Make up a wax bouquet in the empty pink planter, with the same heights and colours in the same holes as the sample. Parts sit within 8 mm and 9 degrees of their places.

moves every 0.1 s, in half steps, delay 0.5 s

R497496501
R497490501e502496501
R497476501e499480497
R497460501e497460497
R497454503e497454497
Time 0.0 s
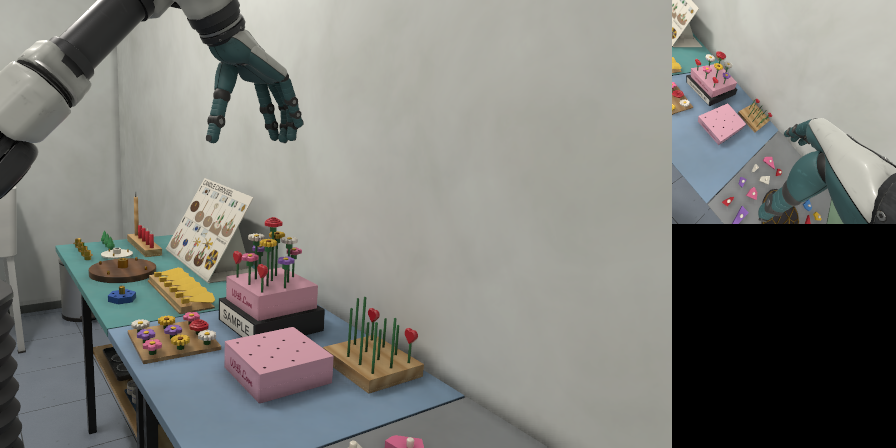C512 R470510448500600500564500577096t515488623i521606624m504606625r487607622l472604602e404515400

R499460504e499460497
R501478504e502478501
R503494505e504494501
Re502502501
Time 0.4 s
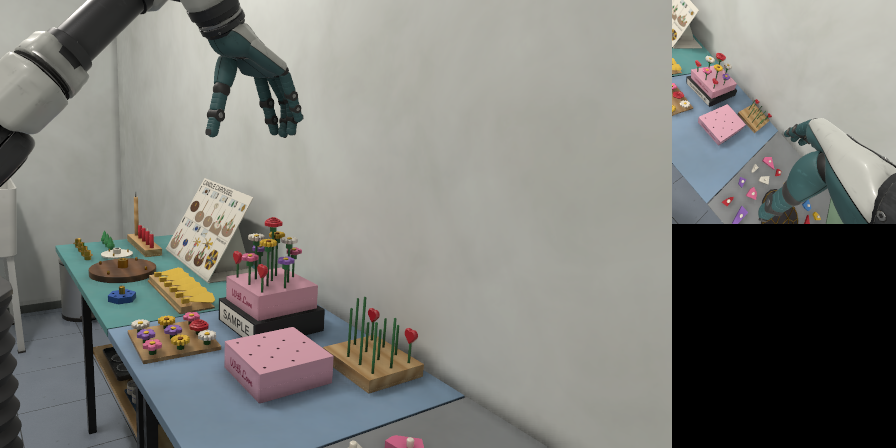C512 R470507448500600500564500577096t515488623i521606624m504606625r487607622l472604602e403513400

hold
hold
hold
hold
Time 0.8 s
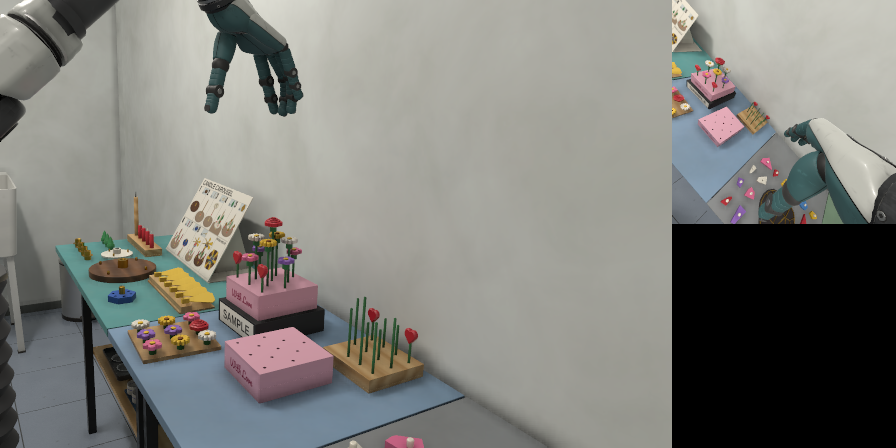C512 R470501448500600500564500577096t515488623i521606624m504606625r487607622l472604602e402504399

B499497503
B497494506
B495491510
B494488512
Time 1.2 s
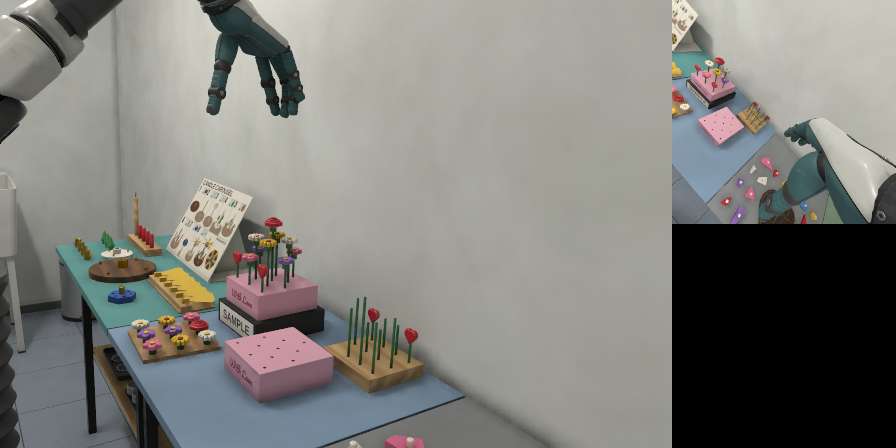C512 R470501448500600500564500577096t515488623i521606624m504606625r487607622l472604602e402503399

R498496499 B493485515
B492482518
B490479522
B489477524
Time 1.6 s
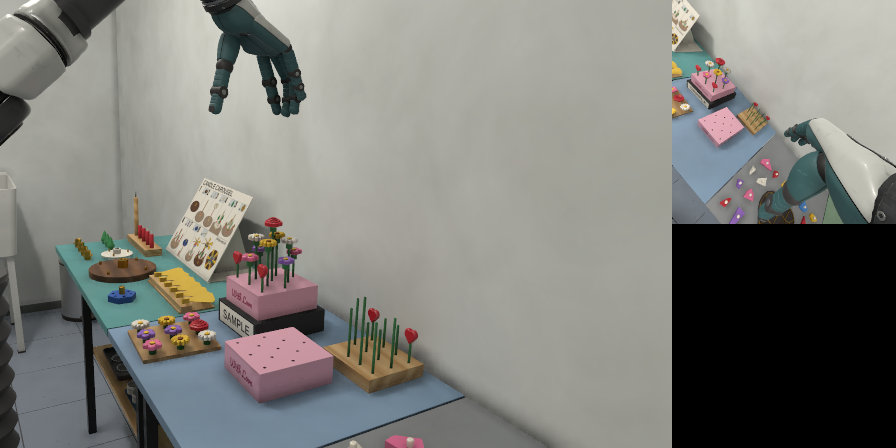C512 R471501449500600500563500578096t515488623i521606624m504606625r487607622l472604602e404504399

B488475526
B488473528
B487471530
B486468532
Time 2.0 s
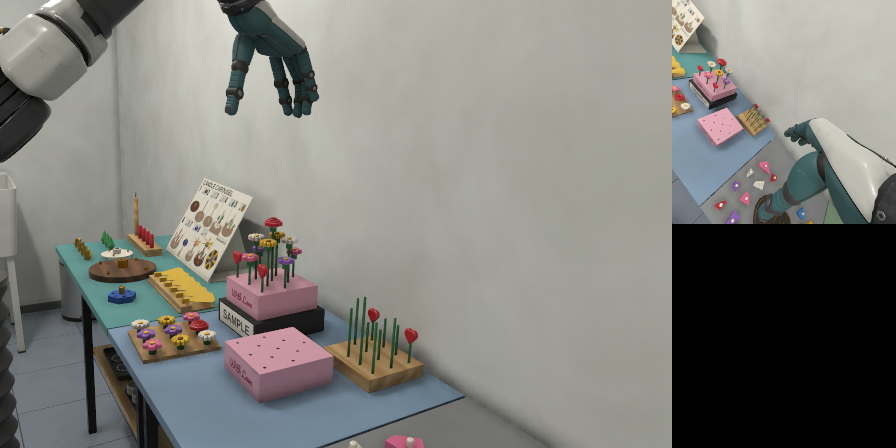C512 R477501450500600500558500581096t515488623i521606624m504606625r487607622l472604602e413503396

B485467534
B484465536
B484465536
B484464537
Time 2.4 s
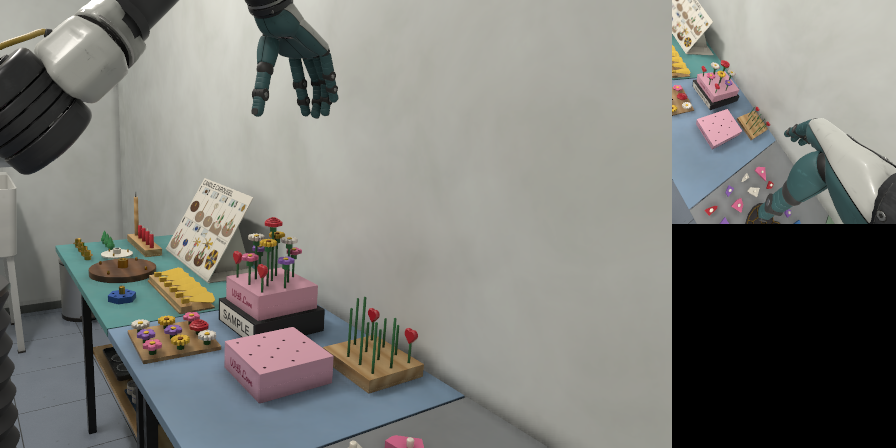C512 R484501452500600500552500585096t515488623i521606624m504606625r487607622l472604602e422503394

B483463538
B483462538
B483462539
B483462539
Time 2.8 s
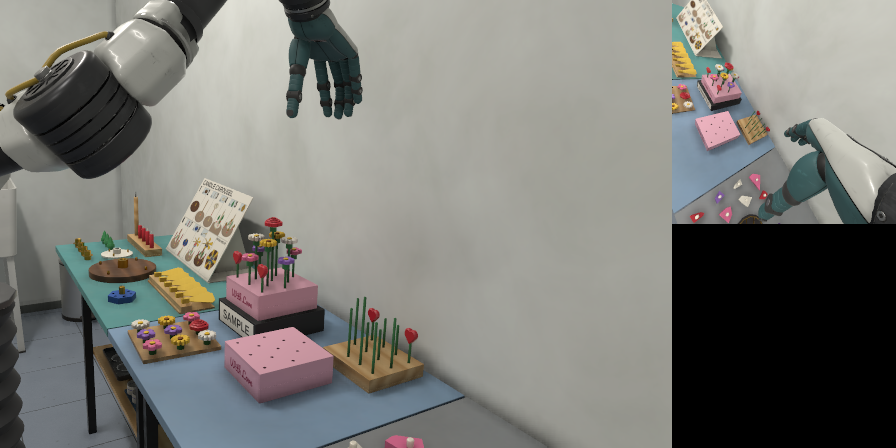C512 R495501457500600500542500591096t515488623i521606624m504606625r487607622l472604602e442503392

B483463538
B484464537
B484465536
B485466535
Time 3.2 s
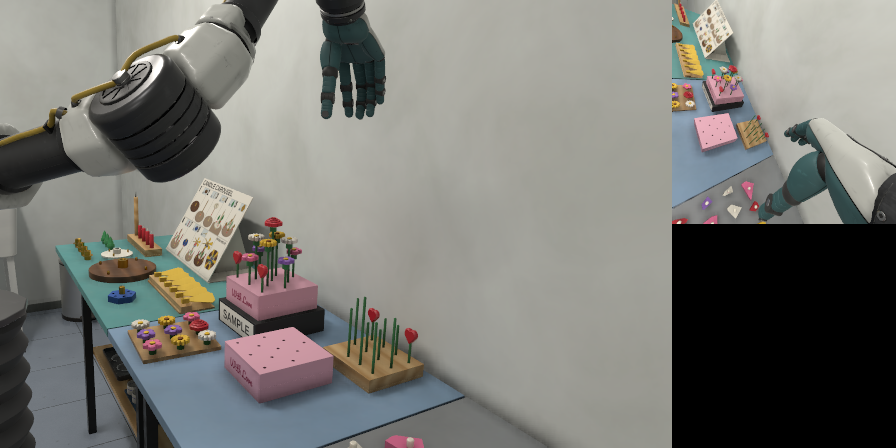C512 R503501462500600500532500595096t515488623i521606624m504606625r487607622l472604602e456503392

B485467534
B486468533
B487471530
B488473528
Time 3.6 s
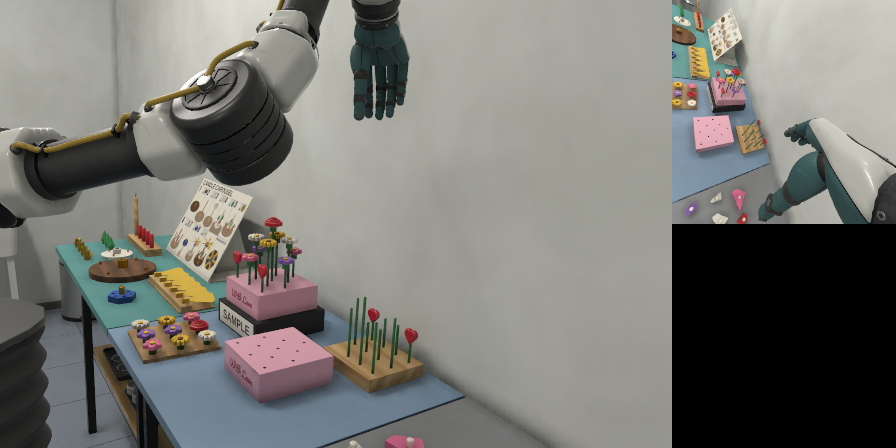C512 R513501469500600500521500598096t515488623i521606624m504606625r487607622l472604602e474503394

B488475526
B489477523
B490480520
B492482518
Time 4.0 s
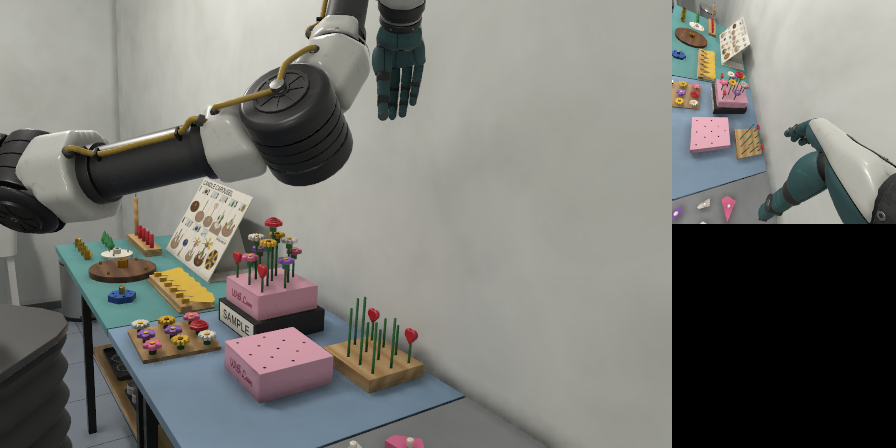C512 R520501476500600500511500599096t515488623i521606624m504606625r487607622l472604602e489503397

B494486515
B495489512
B496492509
B497494506
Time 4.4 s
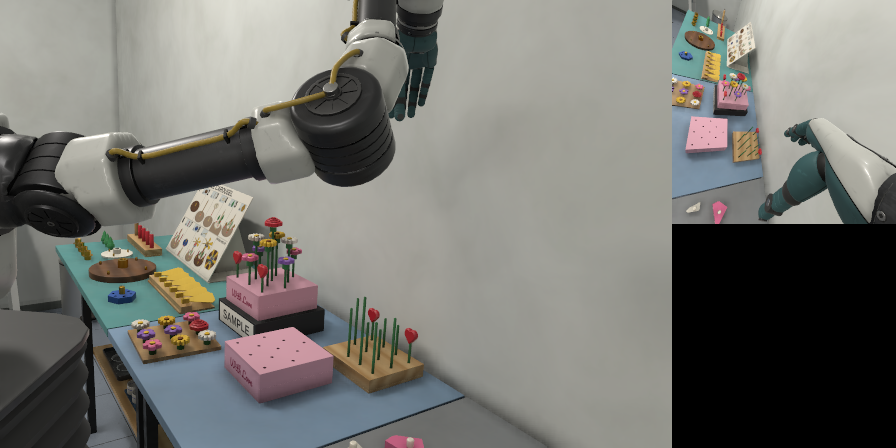C512 R525501482500600500503500600096t515488623i521606624m504606625r487607622l472604602e501503401

hold
hold
hold
hold
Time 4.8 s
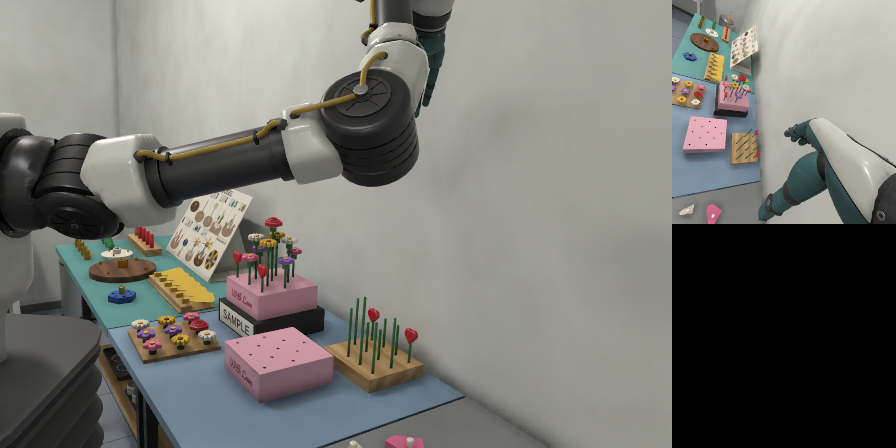C512 R528501485500600500499500600096t515488623i521606624m504606625r487607622l472604602e508503403

hold
hold
hold
hold
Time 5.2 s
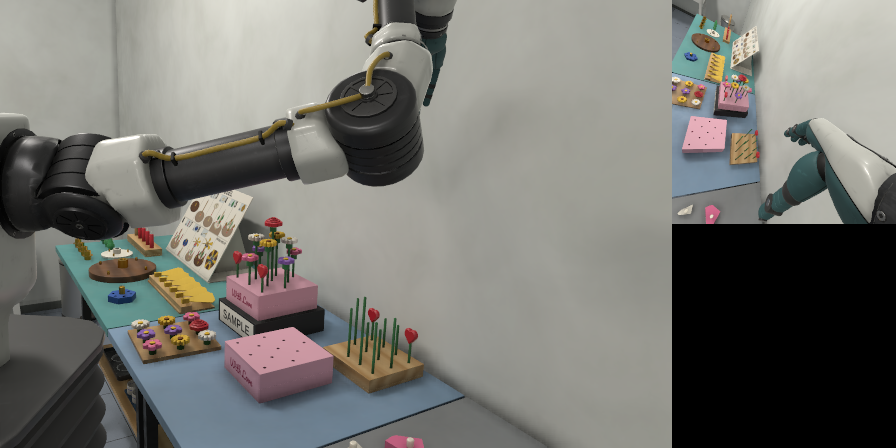C512 R528501485500600500498500600096t515488623i521606624m504606625r487607622l472604602e510503404

hold
hold
Ri499500500m500496500
Ri497500500m500476497r500484501l500495502
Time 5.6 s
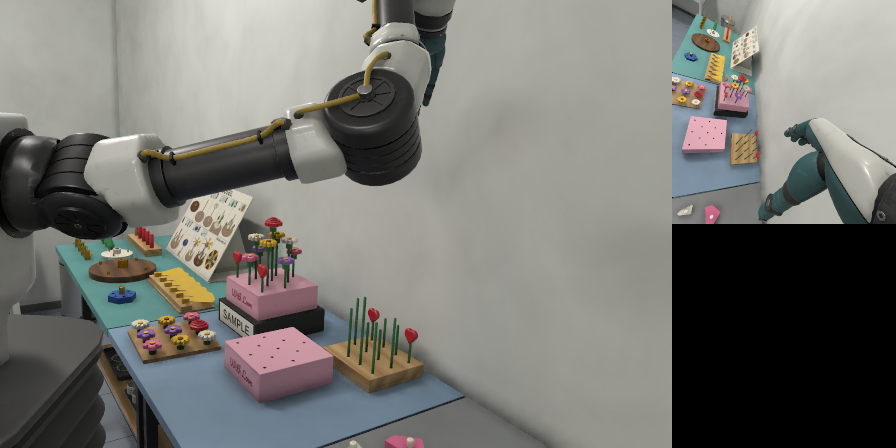C512 R529501486500600500498500600096t515488623i521606624m504606625r487607622l472604602e510503404

Ri496500500m501450480r500456492l502471507
Ri495500500m502446456r502438465l506442491
Rm502466457r503453448l507442463
Rm501488474r502479458l505468455
Rr501497481l501493470
Rm500499495l500501487
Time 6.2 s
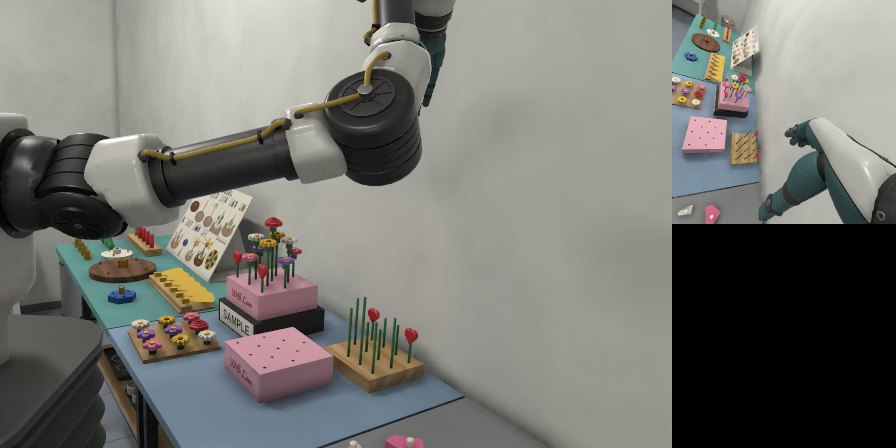C512 R528501486500600500498500600095t515488623i519606624m504590624r487596623l472600604e510503404

Rr500500498
Rt500510502i500484502r500501496
R498496501t500512502i500483502
R497494502t500513501i500485501
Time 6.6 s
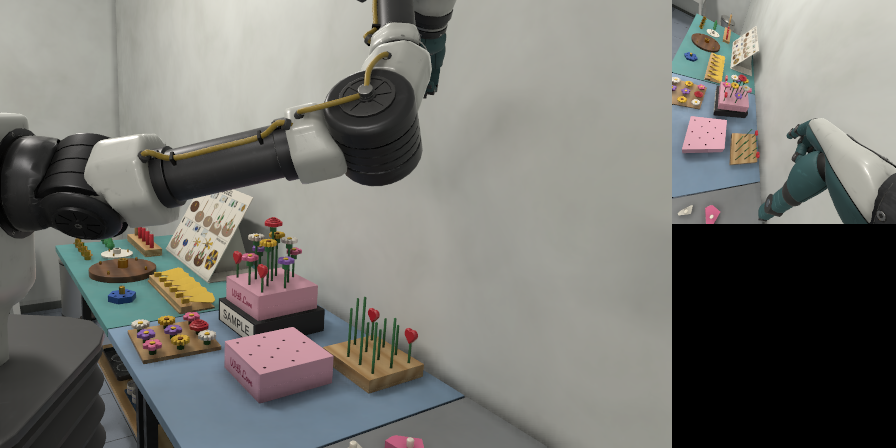C512 R528501486500600500498500600072t515488623i515605624m506544579r490539571l479538568e510503404

Rt500510500i500489500
Rt500509500i500489500
Rt500510500i500489500
Rt500509500i500488500
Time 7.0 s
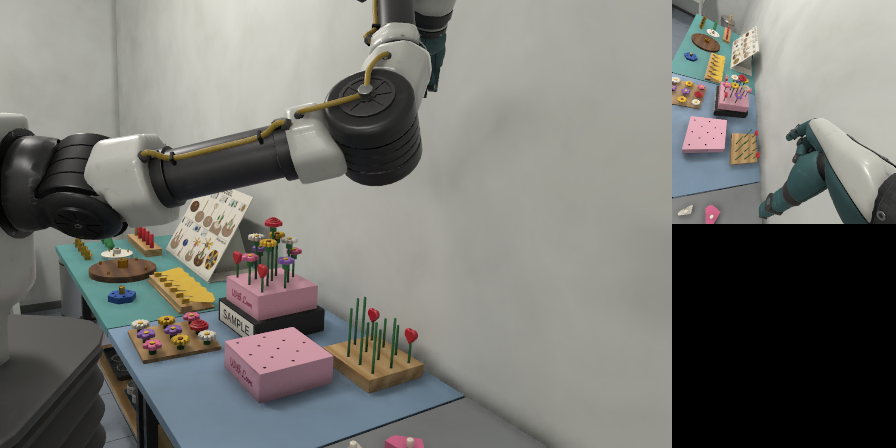C512 R528501486500600500498500600062t515493624i515596625m506544575r490540567l479539560e510503404

Rt500509500i500487500
Rt500509500i500488500
R496494500t500509499i500493499
R494494501t500511499i500496499
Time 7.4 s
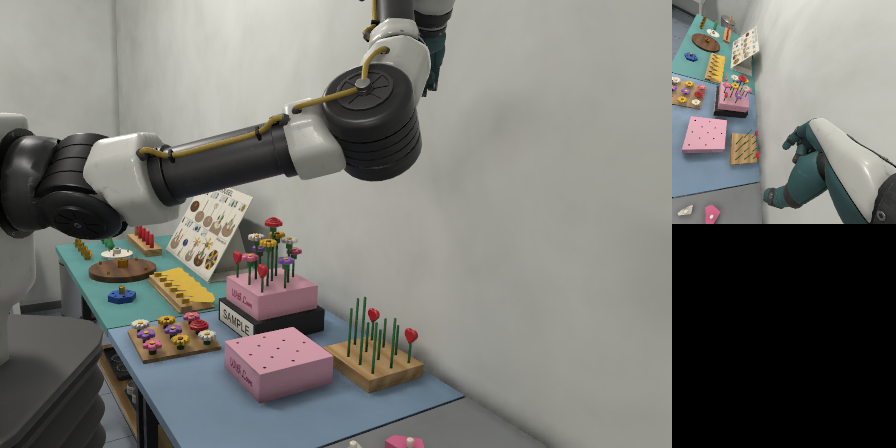C512 R528500486500600500498500600038t515508625i515578626m506544574r490540566l479539560e509502403

Rt500511500
Rt500505499i501492498m500500499r500500499l500501499
Rt500501500i500499500m500501500r499500500
Rt500505499i500497500m500500499r500500499
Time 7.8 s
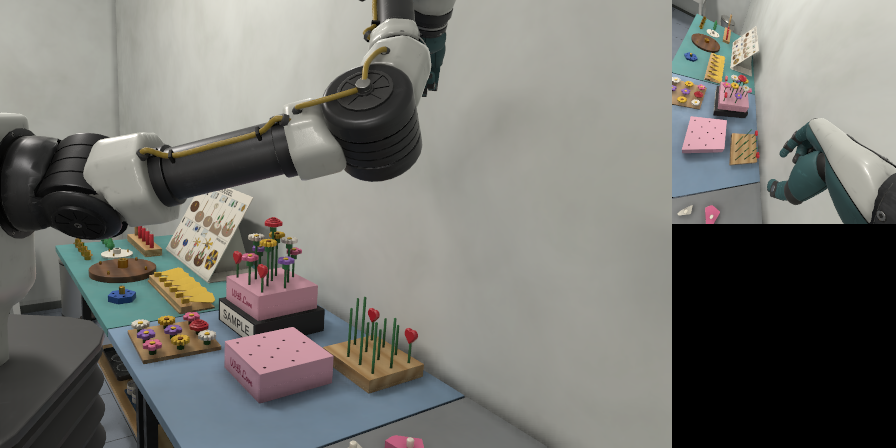C512 R528500486500600500498500600021t515518625i515565626m506543574r490540566l479539560e509502403

R498498501t499500500i499504501m500500501r500500501
R501502506500502500500t500506499i500496499m500499500r501500500
R507508512501504502500t500500501i500503501m500500501
R513514518501506502500
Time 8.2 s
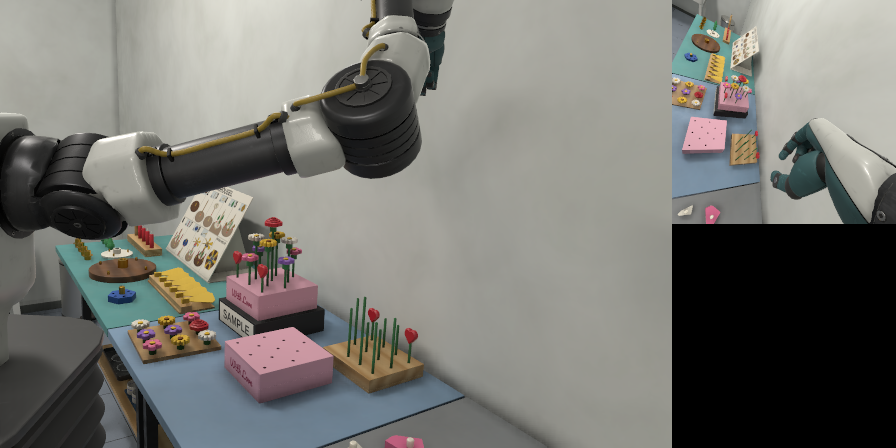C512 R528500486500600500498500600008t515528624i516559624m506543574r490540566l479539560e509501403

R520522525503508501500r499500500
R524530532503512501500
R528536537503514501500
R528542541502516503500
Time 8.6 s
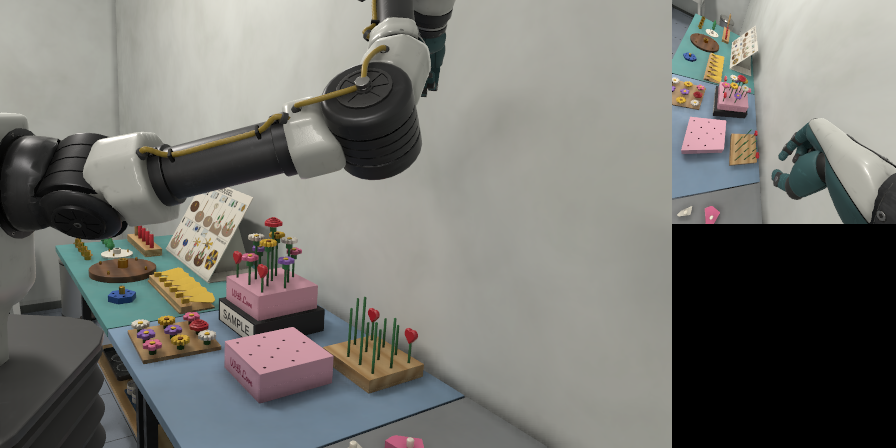C512 R529501487500600500499500600005t515532624i516559625m506543574r490540566l479539559e509501403

R529550548502516503500
R530558552504518502500e505560553
R526564554504520502500e502574564
R522572562502522503500e495574564
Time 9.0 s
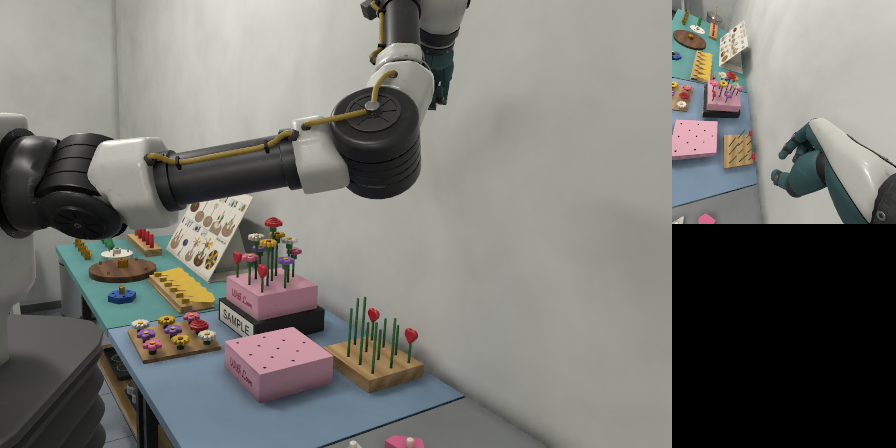C512 R535508493498600502508498600008t515530625i516563626m506544575r490540566l479539559e511510410

R517576562499522503500e490568563
R511580564499522503500e483570564
R502584564498522501500e477574566
R493584565498522501500
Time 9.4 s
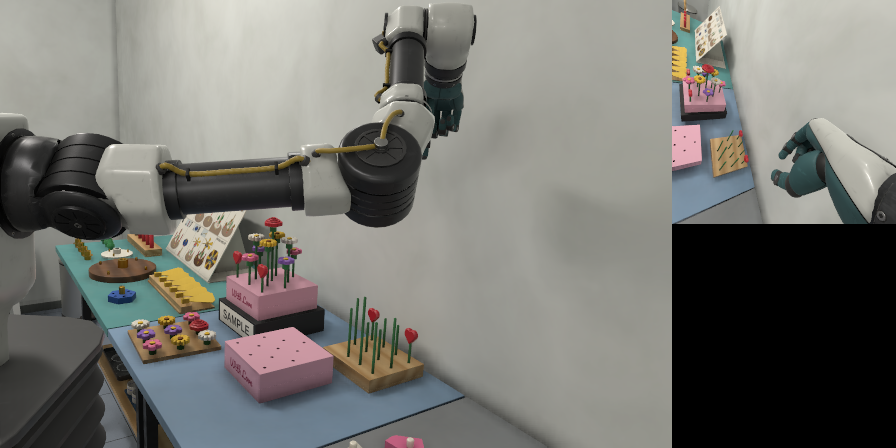C512 R542521504495600505521496598008t515530625i516563626m506544575r490540566l478539559e512522421

R486584565498522501500
R478584563497522499500
R469582559497520499500
R460578558496518498500
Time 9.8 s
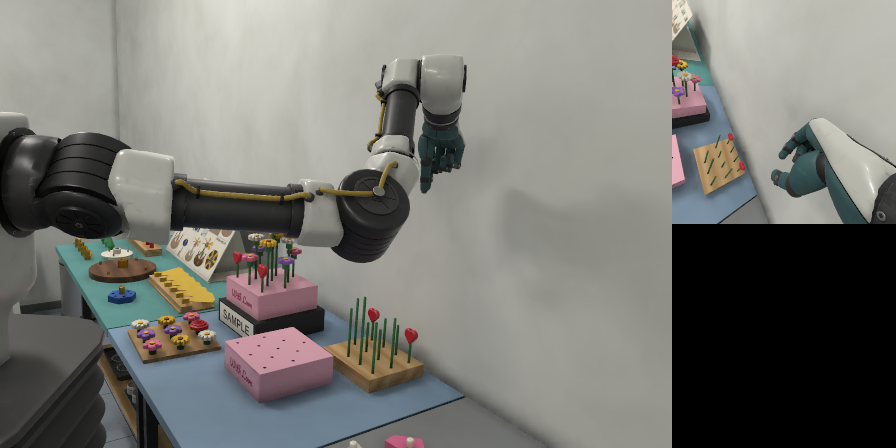C512 R545539518493600505537498593008t515530625i516563626m506544575r490540566l478539559e509537434

R454572552496516498500
R451564549498516497500
R447558544497514495500
R446550538497512495500
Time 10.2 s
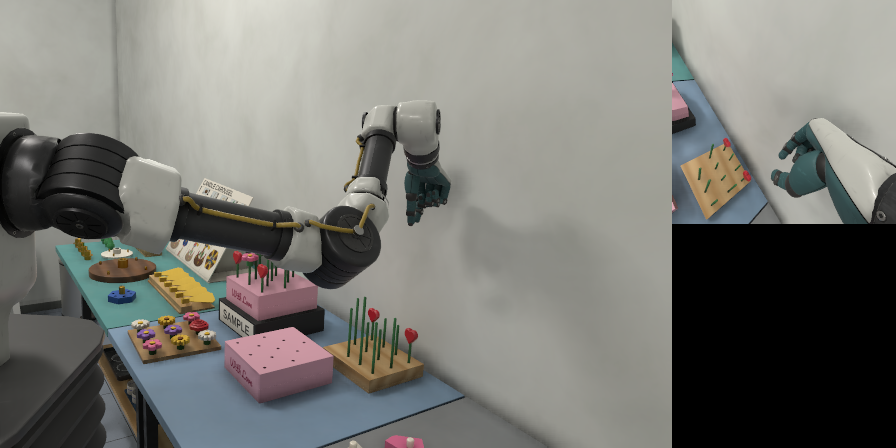C512 R541558532493600505551500586008t515530625i516563626m506544575r490540566l478539559e500551448

R448544534498510497500
R450538529498508497500
R452530525498508497500
R459522521498506497500
